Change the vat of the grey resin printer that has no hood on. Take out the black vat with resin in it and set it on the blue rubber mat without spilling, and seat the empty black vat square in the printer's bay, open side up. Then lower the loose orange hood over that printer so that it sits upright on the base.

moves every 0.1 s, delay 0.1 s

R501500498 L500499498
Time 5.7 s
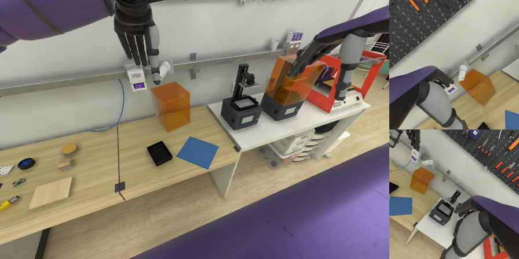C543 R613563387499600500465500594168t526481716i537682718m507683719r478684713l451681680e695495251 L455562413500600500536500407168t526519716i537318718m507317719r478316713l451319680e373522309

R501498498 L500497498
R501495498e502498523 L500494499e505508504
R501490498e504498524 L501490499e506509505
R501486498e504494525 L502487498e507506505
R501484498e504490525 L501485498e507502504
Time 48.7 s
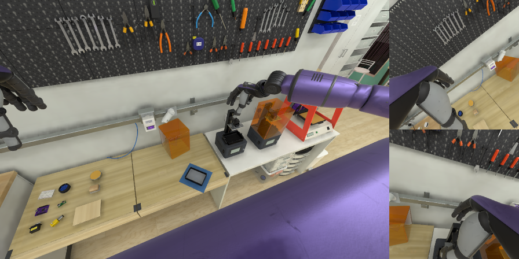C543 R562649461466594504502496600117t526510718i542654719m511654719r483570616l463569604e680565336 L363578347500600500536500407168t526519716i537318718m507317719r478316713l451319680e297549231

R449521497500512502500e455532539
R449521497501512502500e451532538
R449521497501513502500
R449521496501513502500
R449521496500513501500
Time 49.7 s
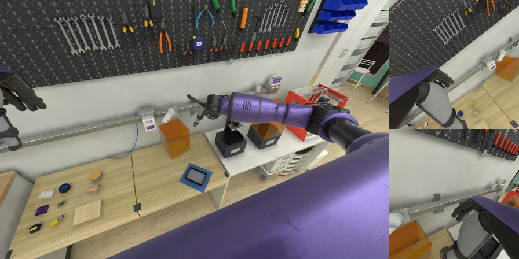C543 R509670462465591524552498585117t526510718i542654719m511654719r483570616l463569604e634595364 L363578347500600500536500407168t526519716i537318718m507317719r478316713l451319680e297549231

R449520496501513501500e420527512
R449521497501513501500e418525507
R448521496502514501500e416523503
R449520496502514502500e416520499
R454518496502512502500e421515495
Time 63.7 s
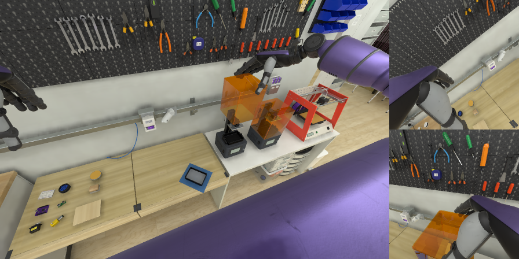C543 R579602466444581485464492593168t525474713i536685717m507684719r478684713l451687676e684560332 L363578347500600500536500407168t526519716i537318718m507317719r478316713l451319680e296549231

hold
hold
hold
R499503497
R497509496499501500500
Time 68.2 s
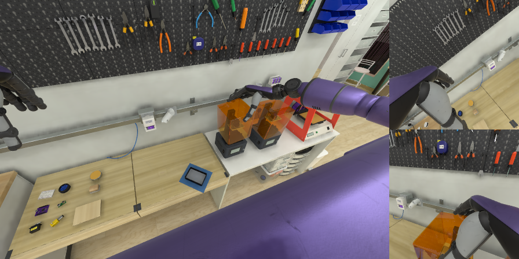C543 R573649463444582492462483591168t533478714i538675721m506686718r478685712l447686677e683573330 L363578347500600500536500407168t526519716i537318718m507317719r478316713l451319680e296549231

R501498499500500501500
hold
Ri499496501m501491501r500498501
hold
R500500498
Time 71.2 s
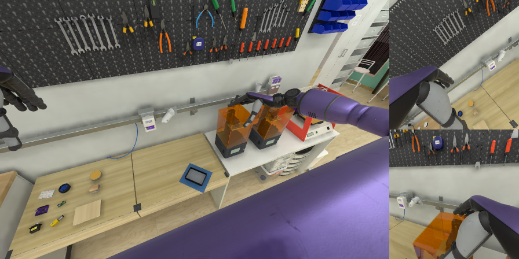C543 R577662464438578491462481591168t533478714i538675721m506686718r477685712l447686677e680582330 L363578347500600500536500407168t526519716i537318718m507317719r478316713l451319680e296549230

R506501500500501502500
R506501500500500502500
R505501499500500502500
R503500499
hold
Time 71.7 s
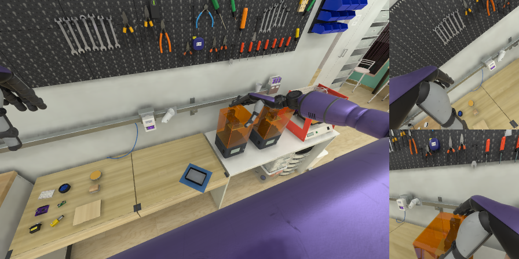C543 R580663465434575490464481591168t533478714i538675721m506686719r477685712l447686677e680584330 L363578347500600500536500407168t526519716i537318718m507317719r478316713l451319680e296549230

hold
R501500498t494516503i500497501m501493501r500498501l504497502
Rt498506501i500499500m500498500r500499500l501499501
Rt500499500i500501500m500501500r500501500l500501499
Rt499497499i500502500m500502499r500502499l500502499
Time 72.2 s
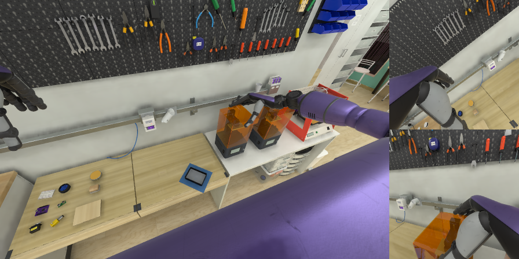C543 R580663465435575490464481591168t534478714i539676720m506687718r477686712l446687677e679584330 L363578347500600500536500407168t526519716i537318718m507317719r478316713l451319680e296549231

Rt499496498i500503500m500503498r500503498l500503498
Rt499494497i500504499m500503497r500504497l501503498
Rt497490494i499519489m501511492r501509493l503510492
Rt504484490i498524485m501519486r501513489l505511491
Rt496488492m501514488r501509492l503512490
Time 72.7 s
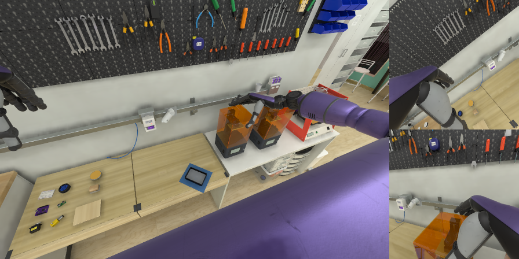C543 R580663465435575490464480591168t532466708i538689714m506697711r478695706l448696670e680584330 L363578347500600500536500407168t526519716i537318718m507317719r478316713l451319680e296549231

Ri499511491r500511492
Rt493499499i500505496
Ri500503497
hold
hold
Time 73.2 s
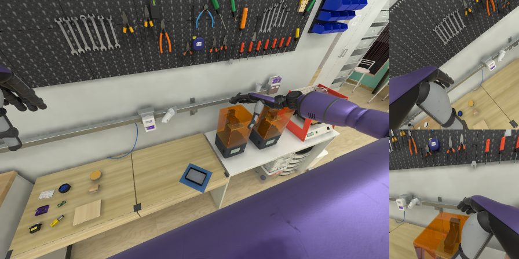C543 R580663465435575490464480591168t527457702i537706701m507707702r478708695l451703664e680585330 L363578347500600500536500407168t526519716i537318718m507317719r478316713l451319680e296549231

hold
hold
R502498498
R506492499t499499499
R511485500
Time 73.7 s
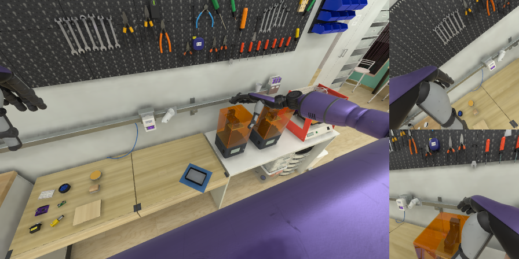C543 R580663465435575490464480591168t527457702i537706701m507707702r478708695l451703664e680584330 L363578347500600500536500407168t526519716i537318718m507317719r478316713l451319680e296549231

R517477501
R520473501
R522470501t501500500
R521470501
R517473498e494497510
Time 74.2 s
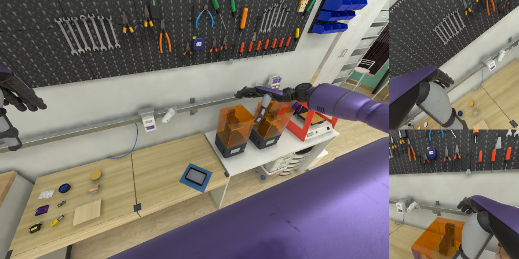C543 R589650466435575491464480591168t525457701i537706701m507707702r478708695l451703664e683578328 L363578347500600500536500407168t526519716i537318718m507317719r478316713l451319680e296549231

R511476495e494497510
R502481489
R495486482
R484490473
R477491467
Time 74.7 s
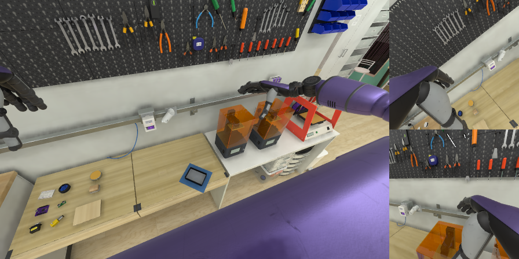C543 R590640461435575491464480591168t526457701i537706701m507707702r478708695l451703664e688570324 L363579347500600500536500407168t526519716i537318718m507317719r478316713l451319680e296549231

R472492462
R471492460
R470492460
R471492460
R473491464
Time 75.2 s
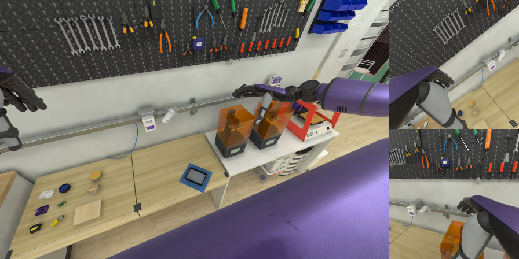C543 R574636442435576492466480592168t526457701i537706701m507707702r478708695l451703664e694557315 L363578347500600500536500407168t526519716i537318718m507317719r478316713l451319680e296549231

R477492469
R484495476
R490497484
R496498492
hold
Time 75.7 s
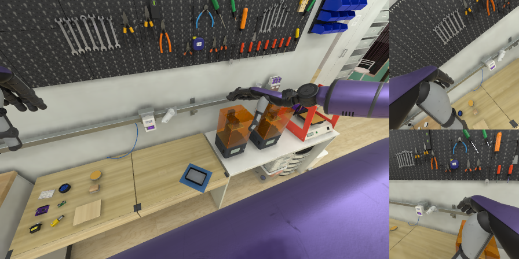C543 R564633430435576492465480592168t526457701i537706701m507707702r478708695l451703663e697550311 L363578347500600500536500407168t526519716i537318718m507317719r478316713l451319680e297549231

R501499499499498501500
R502499498
hold
hold
hold
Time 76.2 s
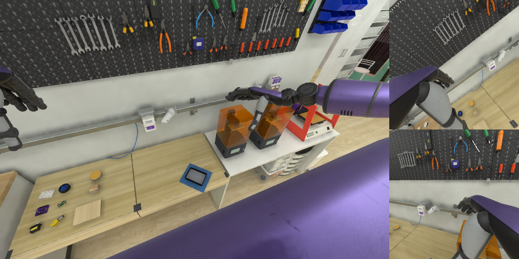C543 R563633429435575490464481591168t526457701i537706701m507707702r478708695l451703663e696551311 L363578347500600500536500407168t526519716i537318718m507317719r478316713l451319680e296549231

hold
hold
hold
hold
hold
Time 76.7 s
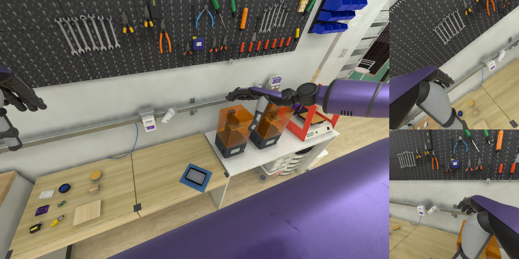C543 R563633429435575490464481591168t526457701i537706701m507707702r478708695l451703663e696551311 L363578347500600500536500407168t526519716i537318718m507317719r478316713l451319680e296549231

hold
hold
hold
hold
hold
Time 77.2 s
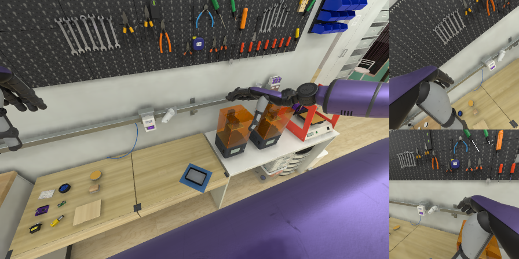C543 R563633429435575490464481591168t526457701i537706701m507707702r478708695l451703663e696551311 L363578347500600500536500407168t526519716i537318718m507317719r478316713l451319680e296549231

done
